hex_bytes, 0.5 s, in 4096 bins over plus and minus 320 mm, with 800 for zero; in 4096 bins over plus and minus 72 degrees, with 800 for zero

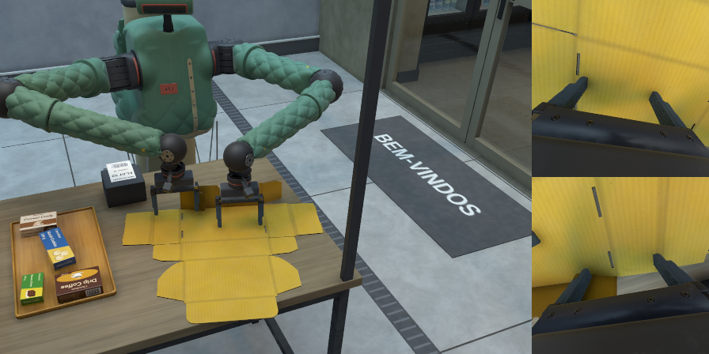R -248 1008 1390, 0 100 0, -98 0 -19, 110. L -55 1020 1347, 2 99 -15, -99 0 -12, 109. Base. Camera 1036, 1 54 84, 100 -2 0

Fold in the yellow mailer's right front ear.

8C981A7D28487FF85E5D97FE7FF7FE800800800000800800800
